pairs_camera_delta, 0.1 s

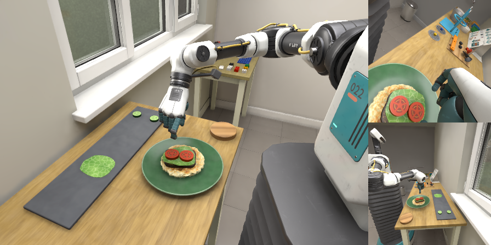R -17 29 741, -2 82 57, -28 54 -79, 37, tips 15 11 112, 15 83 113, 6 44 74, -10 40 66, -22 39 59. Base. Camera 582, 2 -82 -57

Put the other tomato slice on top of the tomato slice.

position x=-10 y=-17 z=-7 rotation rx=-0.1 ry=+0.0 rz=+0.0 grip=-1 thumb thumb_x=+1 thumb_y=+0 thumb_z=+0 index index_x=+0 index_y=+0 index_z=+0 ring ring_x=+0 ring_y=+0 ring_z=+0 little little_x=+0 little_y=+0 little_z=+0 | base forward=+0 left=+0 turn_left=+0.0
